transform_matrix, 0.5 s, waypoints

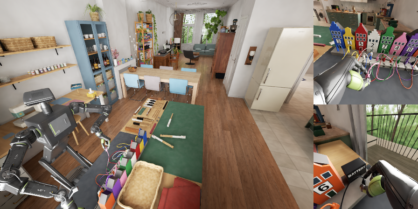R 666 -401 64, 52 34 -79, 56 -83 1, 9, tips 15 30 124, 15 64 126, 6 44 74, -10 40 65, -21 39 59. L 468 58 116, 25 -57 -78, -91 -41 1, 1, tips 15 -37 123, 16 -60 126, 7 -45 62, -10 -43 56, -22 -42 50. Base. Camera 1191 -595 1077, -27 82 -51, 95 31 -2
right matrix: 0.646 0.563 0.516 0.666 0.447 -0.827 0.342 -0.401 0.619 0.010 -0.785 0.064; gripper: 0.009; thumb: 0.015 0.030 0.124; index: 0.015 0.064 0.126; middle: 0.006 0.044 0.074; ring: -0.010 0.040 0.065; little: -0.021 0.039 0.059
left matrix: 0.328 -0.910 0.253 0.468 -0.707 -0.414 -0.573 0.058 0.626 0.009 -0.780 0.116; gripper: 0.001; thumb: 0.015 -0.037 0.123; index: 0.016 -0.060 0.126; middle: 0.007 -0.045 0.062; ring: -0.010 -0.043 0.056; little: -0.022 -0.042 0.050
base: 0.000 0.000 0.000

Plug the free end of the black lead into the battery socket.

right matrix: 0.647 0.564 0.514 0.668 0.450 -0.826 0.340 -0.401 0.616 0.011 -0.788 0.074; gripper: 0.007; thumb: 0.015 0.032 0.124; index: 0.016 0.061 0.126; middle: 0.006 0.043 0.073; ring: -0.010 0.040 0.066
left matrix: 0.328 -0.910 0.253 0.468 -0.706 -0.414 -0.574 0.058 0.627 0.010 -0.779 0.116; gripper: 0.000; thumb: 0.016 -0.049 0.119; index: 0.018 -0.047 0.121; middle: 0.007 -0.045 0.063; ring: -0.010 -0.042 0.056; little: -0.021 -0.041 0.051
